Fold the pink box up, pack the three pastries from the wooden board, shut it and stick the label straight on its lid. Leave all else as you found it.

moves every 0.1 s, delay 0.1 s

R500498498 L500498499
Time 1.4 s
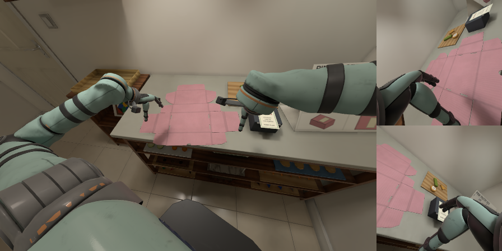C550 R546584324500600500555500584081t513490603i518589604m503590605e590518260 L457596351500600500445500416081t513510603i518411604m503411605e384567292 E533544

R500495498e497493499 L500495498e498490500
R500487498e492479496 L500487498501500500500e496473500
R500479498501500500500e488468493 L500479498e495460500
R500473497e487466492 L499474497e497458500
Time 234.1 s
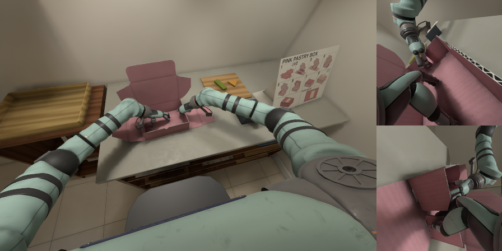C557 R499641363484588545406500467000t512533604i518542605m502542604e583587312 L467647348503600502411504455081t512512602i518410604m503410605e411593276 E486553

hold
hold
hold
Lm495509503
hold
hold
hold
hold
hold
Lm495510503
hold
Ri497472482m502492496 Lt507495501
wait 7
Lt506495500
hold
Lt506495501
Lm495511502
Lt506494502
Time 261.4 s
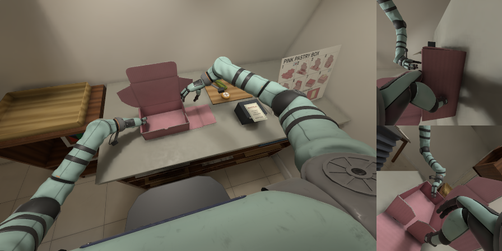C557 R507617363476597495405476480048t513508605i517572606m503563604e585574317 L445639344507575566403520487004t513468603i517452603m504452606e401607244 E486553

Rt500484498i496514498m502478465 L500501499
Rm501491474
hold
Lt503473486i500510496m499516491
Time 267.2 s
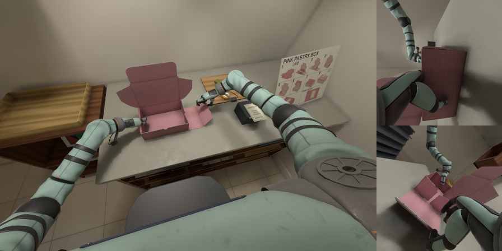C557 R527634367476597496404476483027t513513590i513569591m505537563e588583311 L444640345507575566403520487004t513470604i517453603m505453605e401607245 E486553

R504505500t500499500
R517512502500501501500
R523520503500502500500t500498500 Lt504471485i500506498m499516490
R520526503500501500500
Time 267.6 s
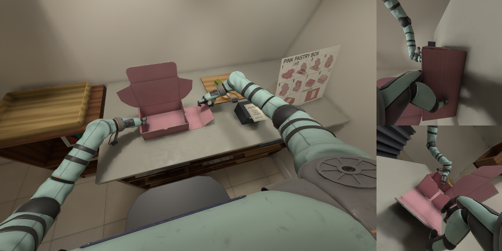C557 R531637368476597496404476484028t513512590i513569591m505537563e589584310 L445639345507575566403520487004t513469603i517452603m505453605e401607245 E486553

R511524502t500498500
R503517499
R496508498t500499500
R492502497e496499502
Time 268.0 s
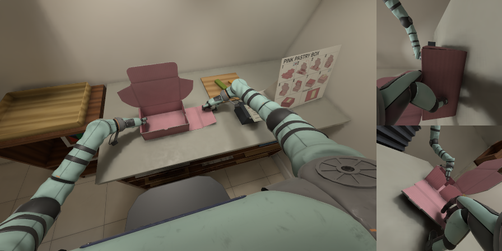C557 R536647368475597496404475485029t513511590i513569591m505537563e584587310 L445639345507575566403520488004t513469603i518452603m504453605e401607244 E486553

R491499497e498498502
R491499497
R491499497
R492497497
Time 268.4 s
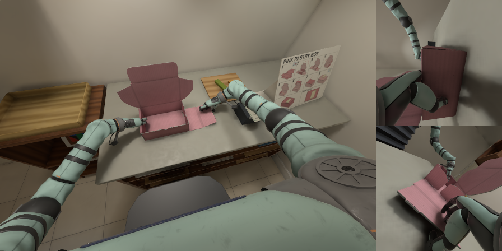C557 R532648368476597496404476485029t513511590i513569591m505537563e584588310 L445640345507575566403520488004t513469603i518452604m504452605e401607245 E486553

R489490496t500499500
R483480495
R478473493
R473470492t500501500
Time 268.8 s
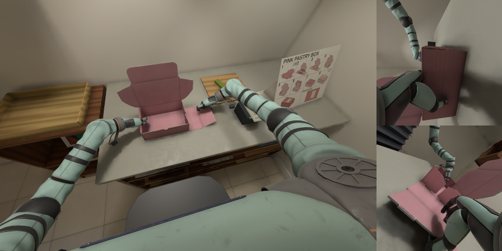C557 R527644366476597497404476485031t513509591i513569591m505537563e585587310 L444640345507575566403520488004t513469603i518452603m504453605e401607244 E486553

R469470491t500502500
R466469490
R463470489
R461473489e489490511
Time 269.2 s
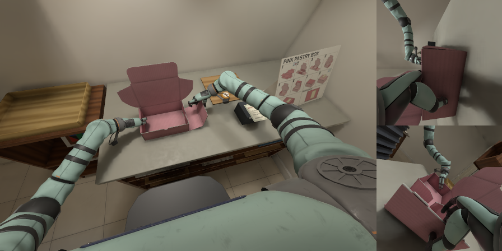C557 R517633364476597497404476485031t513509591i513569591m505537563e587583312 L445640345507575566403520488004t513469603i518452603m504453605e401607245 E486553

R458478488e484492511
R457486488t501506499e479498509
R465495491m500497497e481502505
R484500496t501506498
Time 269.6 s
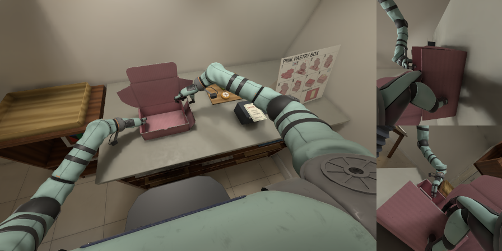C557 R497621359478597497404478484033t512508591i513569591m505538564e581578317 L444640345507575566403520487004t513469603i518452603m504453605e401607245 E486553

R507496501m500498498
R525490505
R538486509m500498498
R543484510
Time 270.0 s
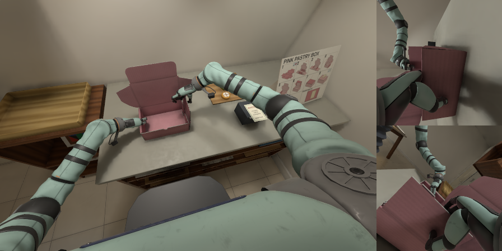C557 R499619359477597497404476485028t513513590i513569591m505537562e583578316 L445640345507575566403520488004t513469603i518452604m504452605e401607244 E486553

R544485510m501499500
R543487510t500498501m500500501
R531490508t500497501m500501501
R514495503m500501501
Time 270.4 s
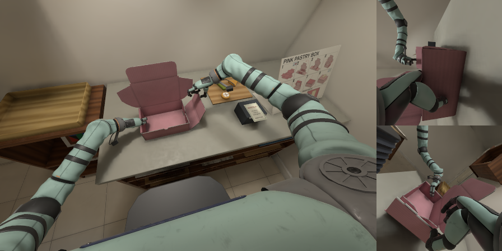C557 R517612364476597497404475485026t513514590i513569591m505535561e593574313 L445640345507575566403520488004t513468603i518452604m504452605e401607245 E486553

hold
hold
hold
Lt505473485i499508497m501518489
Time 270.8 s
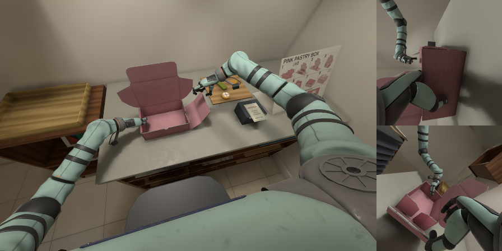C557 R521611365476597496404475485029t514511591i513569591m505536562e594573313 L445640345507575566403520487004t513468603i518451604m504452605e401607245 E486553

Rt499499500
Rt500498503i500502504m500500504
Rt501493510i501509511m499501517
Rt500487512i502516512m498524537
Rt498483509i504514508m498546537
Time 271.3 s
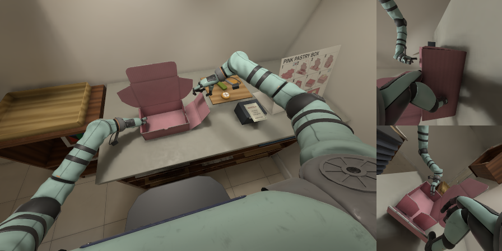C557 R521612365476597496404476485034t514508595i513573597m505536569e594573313 L445640345507575566403520488004t513468603i517452604m502452605e401607245 E486553

Rt500487504i504510502m499545523
Rt500492500m500532506
Rm500515500
hold
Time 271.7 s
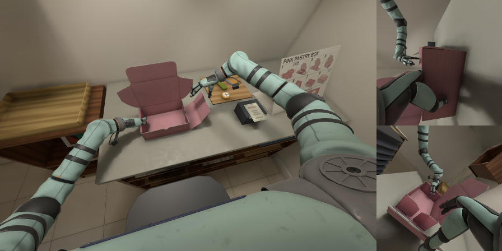C557 R521612365476597496404476485081t513491604i517589604m503583606e594573313 L445640345507575566403520488004t513468603i517452604m502452605e401607245 E486553

R501499499t500501500i500499500m500501499
R507500500502499500500
R514502500503498501500t500502501i500498501m500498500
R521504499504497501500t499502501i500499500m500497500
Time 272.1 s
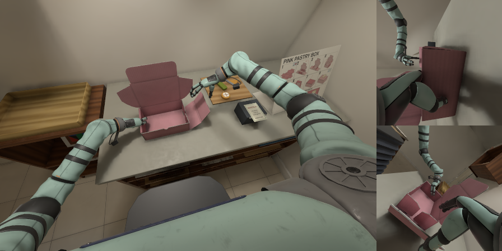C557 R523612365476597497404476484081t513491604i517586605m503588605e595573312 L445640345507575566403520488004t513468603i517452604m502452605e401607245 E486553

R527505500506497501500t499505501
R530506500507496501500t500507501m500499500 Lt504473486
R530507500507496501500t500516503i500493502m500496501
R526511500505496502500t500502500i500496500m500495500e509502492
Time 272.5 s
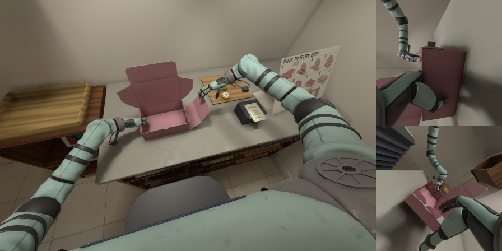C557 R534615365474596504406476477078t512495604i517585605m503586605e601574308 L445640345507575566403520488004t513468603i517452604m502452605e401607245 E486553

R521517499504497502500t500504501i500495501m500497500
R512526499502498502500t501517501i500487501m500494500
R501531499500499504500t500497499i500501499m500499500
R491522498499499508500t500503500i500497500m500496500
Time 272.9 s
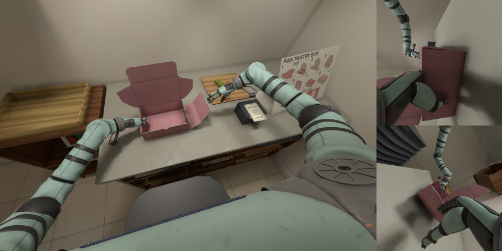C557 R543623365470595509408474471060t513506607i517577607m503581605e603578304 L445640345507575566403520488004t512468603i517452604m502452605e401607245 E486553

R483508495497498511500t500485497i500507498m500502499
R477497494496497514500t500495499i500502500m500499500e482517501
R473490493496497516500t500510500i500493500m500496500e478521500
R470490492496497516500t500498499i500502499m500501500e475523498
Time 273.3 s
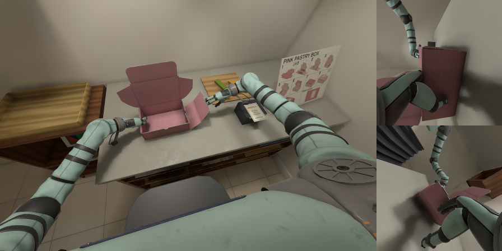C557 R536628364454589504415458470066t513500606i517578606m503579605e596586304 L445640345507575566403520488004t512468603i517452604m502452605e401607245 E486553

R468492492497497515500m500503500e473523498
R466494491498497515500m500505500e470523497
R465496491498498514500e468521496
R466500491500498511500e469517495
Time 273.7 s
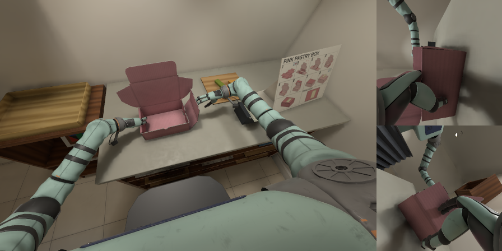C557 R521624360434575497429437468068t513500605i517579605m503580605e585596303 L445639344507575566403520488004t512468603i517452604m502452605e401607245 E486553

R468503491502499507500t500499500i500501500
R468502492506501499500m500499500
R469501493509503491500i501501501
R474501494510504487500
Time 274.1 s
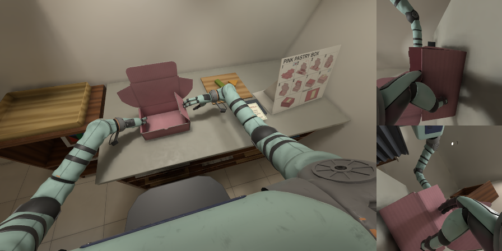C557 R506625357428569499436432465071t513498605i517580605m503581605e575602301 L445640345507575566403520488004t512468603i517452604m502452605e401607245 E486553

R479502495510505486500
R484504496510506486500
R489506497510506487500
R492508498511506487500 Lt503473485m503518488
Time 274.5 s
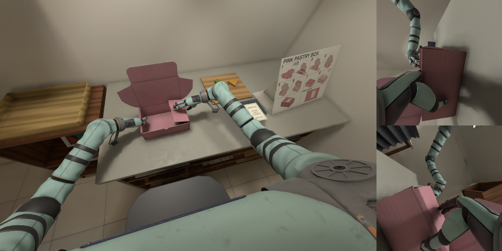C557 R497627356444582515421453462071t513498605i518581606m503581605e575604299 L445640345507575566403520487004t512469603i517452604m502452605e401607245 E486553

R494510498511506487500i500499499
R497511500512506489500
R500512501512506491500
R501507500508504495500
